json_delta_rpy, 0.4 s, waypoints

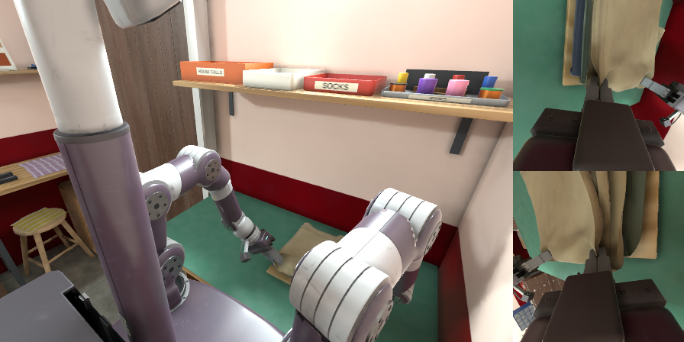R 424 -152 72, 31 54 -78, 1 -82 -57, 5. L 421 65 69, 31 -61 -73, -1 -77 64, 6. Base. Camera -144 -219 717, 75 50 -43, 56 -83 1

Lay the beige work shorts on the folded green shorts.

{"right": {"position": {"x": -0.7, "y": 0.2, "z": 0.2}, "grip": 0.30}, "left": {"position": {"x": -0.7, "y": 0.2, "z": 0.3}, "rotation": {"roll": 0.0, "pitch": 0.1, "yaw": 0.0}, "grip": 0.30}}
